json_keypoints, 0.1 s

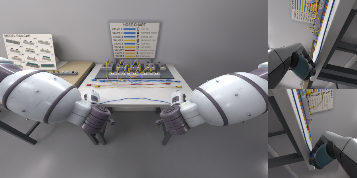R 607 -302 862, 26 -74 -62, 93 1 37, 0, tips 21 43 153, 24 72 154, 9 54 86. L 609 290 863, 25 74 -63, -93 1 -36, 0, tips 20 -44 152, 24 -71 154, 9 -54 82. Base. Head 0 40. Camera 254 0 1273, 77 0 -64, 0 -100 0
{"right": {"points": [576.2, -212.7, 935.8, 597.7, -301.9, 857.8, 616.2, -301.7, 865.3], "thumb": [20.5, 43.1, 152.5], "index": [24.2, 71.6, 154.1], "middle": [8.6, 53.8, 85.7]}, "left": {"points": [579.0, 201.1, 938.0, 599.7, 289.8, 859.2, 618.3, 289.6, 866.5], "thumb": [19.5, -43.9, 151.9], "index": [24.4, -70.8, 153.6], "middle": [8.7, -53.7, 81.8]}, "base": [0.0, 0.0, 0.000], "head": [-0.001, 0.698]}

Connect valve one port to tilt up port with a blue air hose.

{"right": {"points": [577.5, -212.5, 938.8, 598.6, -301.3, 860.3, 617.2, -301.2, 867.7], "thumb": [23.1, 53.7, 149.4], "index": [26.3, 61.7, 150.9], "middle": [8.6, 53.8, 81.7]}, "left": {"points": [579.8, 200.9, 941.5, 600.1, 289.2, 862.2, 618.8, 289.1, 869.4], "thumb": [25.5, -62.9, 144.9], "index": [27.2, -53.3, 146.9], "middle": [8.6, -54.2, 80.8]}, "base": [0.1, 0.0, 0.000]}
